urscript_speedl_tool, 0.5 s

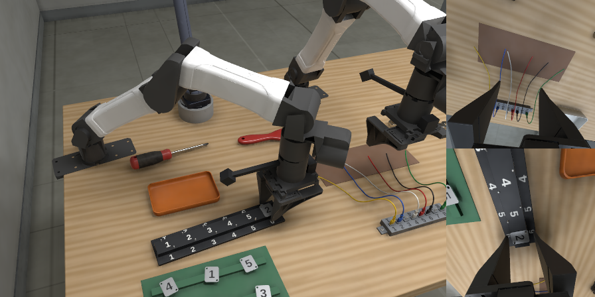R 96 634 514, 1 100 0, -38 0 92, 48. L 359 548 647, -1 100 -1, 93 2 36, 75. Camera 657, 0 67 74, 100 0 0

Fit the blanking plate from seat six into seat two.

speedl(in_tool([0.000, -0.001, 0.001, 0.00, 0.00, 0.00]), a=5) # right
rq_move(158) # right
speedl(in_tool([0.000, 0.000, 0.000, 0.00, 0.00, 0.00]), a=5) # left
rq_move(0) # left
